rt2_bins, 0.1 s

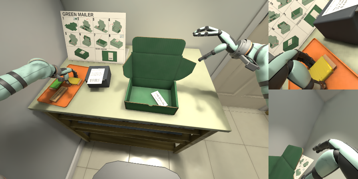R 572 -183 1088, 10 86 -49, 46 40 79, 81, tips 12 -11 103, 18 86 105, 3 89 105. L 567 442 836, 0 1 -100, -99 11 0, 47, tips 13 -9 105, 18 -69 106, 4 -69 105. Base. Head 7 43. Camera 158 10 1328, 61 9 -79, 12 -99 -2

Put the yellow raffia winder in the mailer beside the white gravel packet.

0 128 128 128 128 128 128 0 128 128 128 128 128 128 128 128 128 128 128 128 128 128 128 160 128 126 128 128 128 128 128 128 128 128 128 128 128 128
